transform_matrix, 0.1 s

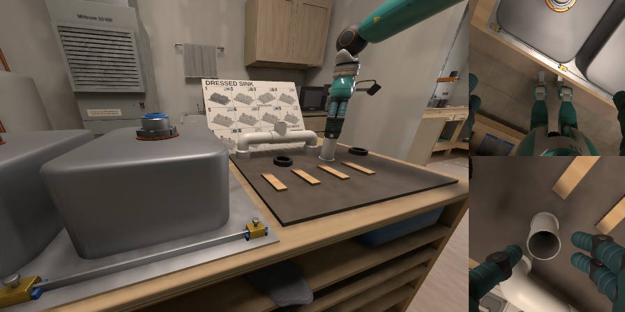R 294 -625 101, 1 0 -100, -22 98 0, 47, tips 0 -33 146, 12 31 147, -12 31 147. L 468 72 349, 0 0 -100, 0 -100 0, 126, tips 0 75 145, 12 -74 147, -12 -74 147. Base. Head -46 20. Camera 172 -67 196, 65 -67 -34, -72 -70 0
right matrix: -0.975 -0.222 0.006 0.294 -0.222 0.975 0.004 -0.625 -0.007 0.002 -1.000 0.101; gripper: 0.047; thumb: 0.000 -0.033 0.146; index: 0.012 0.031 0.147; middle: -0.012 0.031 0.147
left matrix: 1.000 0.001 0.000 0.468 0.001 -1.000 -0.004 0.072 0.000 0.004 -1.000 0.349; gripper: 0.126; thumb: 0.000 0.075 0.145; index: 0.012 -0.074 0.147; middle: -0.012 -0.074 0.147
base: 0.000 0.000 0.000
head: -0.800 0.349

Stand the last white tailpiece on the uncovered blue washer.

right matrix: -0.975 -0.222 0.006 0.294 -0.222 0.975 0.004 -0.626 -0.007 0.002 -1.000 0.099; thumb: 0.000 -0.032 0.146; middle: -0.012 0.032 0.147
left matrix: 1.000 0.001 -0.001 0.468 0.001 -1.000 -0.004 0.071 -0.001 0.004 -1.000 0.349
